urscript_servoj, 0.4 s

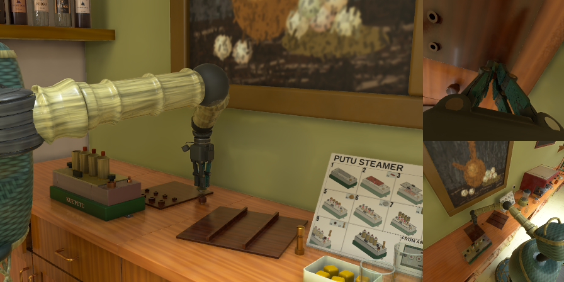R joints 98 11 61 68 -71 -68 -40, 891 36 50, -1 0 -100, 100 2 -1, 9. Torso joints 726. Base. Camera -324 -1175 536, 71 68 -19, 69 -72 1
servoj([1.7138, 0.1999, 1.0638, 1.1934, -1.2369, -1.1911, -0.7020])
rq_move(235)
set_torso([0.726])
set_base([0.000, 0.000, 0.0000])

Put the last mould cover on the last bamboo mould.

servoj([1.7728, 0.1963, 1.0943, 1.3043, -1.2388, -1.2167, -0.5947])
rq_move(242)
set_torso([0.727])
set_base([0.000, 0.000, -0.0004])
